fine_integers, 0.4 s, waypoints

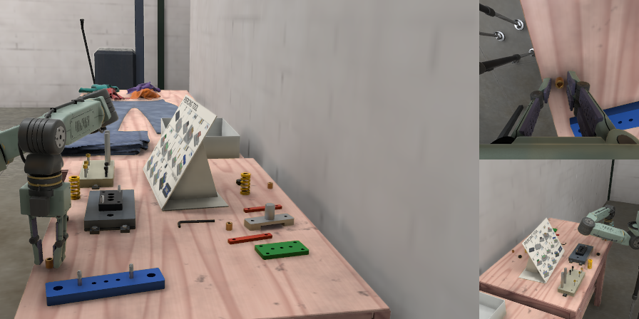R 409 -241 27, -1 0 -100, 93 -37 -1, 28. Base. Camera 345 -1298 497, 40 88 -25, 91 -40 4
40928,-24110,2675,-25997,-17559,76,2797,0,0,0

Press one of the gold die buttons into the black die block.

40929,-24110,2676,-26000,-17563,73,1001,3,-4,-2
